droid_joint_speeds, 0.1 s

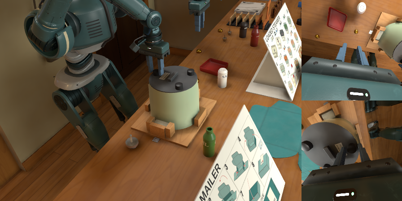R joints 140 1 -139 111 -39 44 160, 371 -31 192, 0 1 -100, -99 11 0, 38. L joints 106 58 -94 108 -79 97 -130, 426 268 255, -1 1 -100, 0 -100 -1, 30. Torso joints 395. Base. Camera 882 -836 761, -45 66 -60, 86 50 -10

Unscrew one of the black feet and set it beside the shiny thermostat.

[-0.01, -0.01, 0.00, -0.01, 0.00, 0.00, 0.00, 0.66, 0.00, 0.00, 0.00, -0.01, 0.00, 0.00, -0.01, 0.72, 0.000, 0.000, 0.000, 0.00]
